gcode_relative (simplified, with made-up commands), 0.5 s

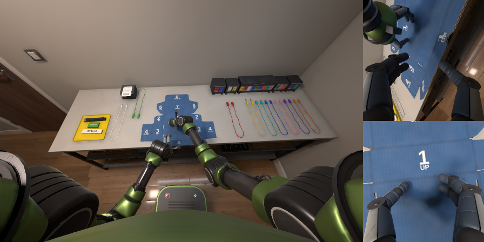R 625 35 822, 49 -5 -87, 1 -100 7, 60, tips 0 -39 145, 12 38 146, -12 38 146. L 439 78 880, 74 -6 -67, -66 -23 -72, 62, tips 0 41 145, 12 -38 147, -12 -38 147. Base. Head 0 58. Camera 94 0 1696, 53 0 -85, 0 -100 0

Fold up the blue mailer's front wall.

T1 G91 G1 X0.0 Y0.0 Z0.0 A0.0 B0.0 C0.0 S63.3
T1 M100 (thumb) 0.0 1.0 0.4
T2 G91 G1 X49.5 Y21.0 Z10.9 A-14.3 B8.3 C2.8 S48.6
T2 M100 (thumb) 0.0 -2.0 0.3
